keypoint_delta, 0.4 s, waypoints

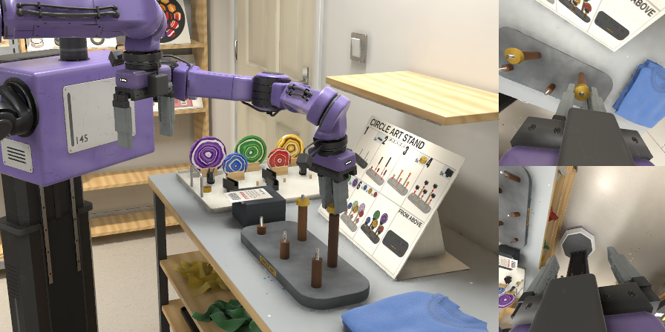R -188 307 1158, 0 100 0, -60 0 -80, 94. L 180 494 1294, 11 99 8, 60 0 -80, 29. Base. Camera 665, 0 30 95, 100 0 0

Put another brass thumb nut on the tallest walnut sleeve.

R500500500 L500506500496499507505499495 B500500500
